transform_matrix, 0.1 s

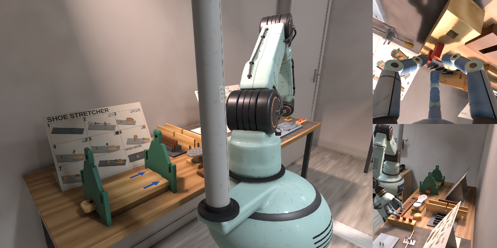R 284 -450 85, 69 1 -73, -1 100 1, 29, tips 0 -22 147, 19 11 147, -19 11 147. Base. Camera -367 546 510, 72 -63 -30, -66 -75 -1
matrix: -0.727 -0.006 0.687 0.284 0.004 1.000 0.013 -0.450 -0.687 0.012 -0.727 0.085; gripper: 0.029; thumb: 0.000 -0.022 0.147; index: 0.019 0.011 0.147; middle: -0.019 0.011 0.147
base: 0.000 0.000 0.000

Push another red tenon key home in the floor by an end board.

matrix: -0.729 -0.012 0.685 0.283 0.003 1.000 0.020 -0.451 -0.685 0.017 -0.729 0.066; thumb: 0.000 -0.022 0.146; index: 0.020 0.012 0.147; middle: -0.020 0.011 0.147
